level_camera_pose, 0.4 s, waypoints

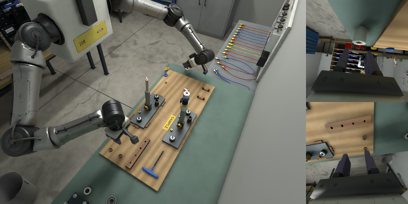R -150 705 391, 0 100 1, -52 1 -86, 40. L 226 792 993, -49 70 52, -72 0 -69, 43. Base. Camera 865, -1 77 64, 100 1 0
R462676348500600501448501414040 L557698498451570552428500431043 B500500500

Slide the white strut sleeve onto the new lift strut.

R462676348500600501449501414040 L557706498451571552428501431043
